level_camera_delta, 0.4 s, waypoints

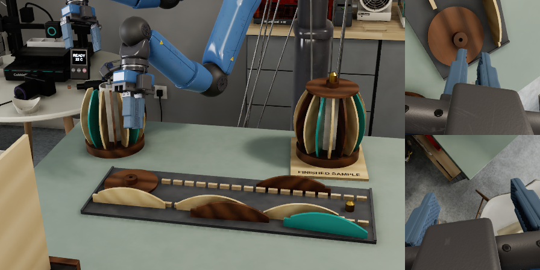R -378 521 1728, 14 85 -51, -66 -31 -69, 94. L -179 576 1266, -3 87 -50, -65 -39 -65, 17. Base. Camera 1593, -1 43 90, 100 2 0

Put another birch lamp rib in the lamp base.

R500500500 L495535422538470517500 B500500500
